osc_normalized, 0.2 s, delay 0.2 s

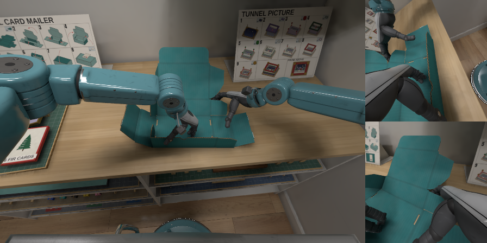R 532 -138 49, -27 58 -77, 96 12 -25, 96, tips 15 -36 106, 21 129 107, 4 130 108. L 433 9 39, -21 34 -92, -50 77 40, 96, tips 18 12 123, 21 -105 125, 4 -101 126. Base. Head 0 54. Camera 144 0 536, 58 0 -81, 0 -100 0

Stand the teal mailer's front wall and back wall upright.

[-0.088, 0.014, 0.023, -0.001, -0.042, -0.006, -1.00, 0.000, 0.000, 0.000, 0.000, 0.000, 0.000, 0.000, 0.000, 0.000, 0.000, 0.000, 0.000, 0.000, 0.000, 0.000, -1.00, -0.006, -0.002, -0.005, 0.000, 0.000, 0.000, 0.001, -0.014, -0.006, 0.000, 0.000, 0.000, 0.000, 0.000]
